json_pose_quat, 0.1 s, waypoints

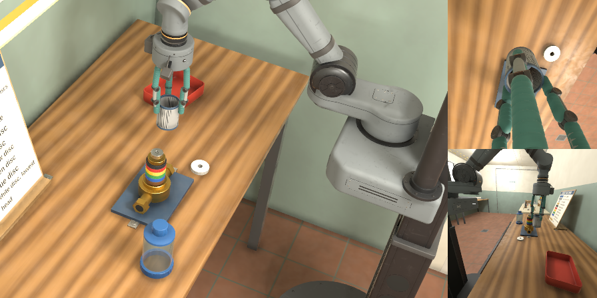R 598 87 182, -1 1 -100, -52 -85 0, 56. Camera 17 1474 1394, 21 -71 -67, -92 -38 12
{"arm": {"position": [0.598, 0.087, 0.182], "rotation": [0.001, -0.963, 0.271, 0.006], "gripper": 0.056}}

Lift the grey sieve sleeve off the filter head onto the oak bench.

{"arm": {"position": [0.601, 0.061, 0.110], "rotation": [0.000, -0.926, 0.377, 0.001], "gripper": 0.052}}
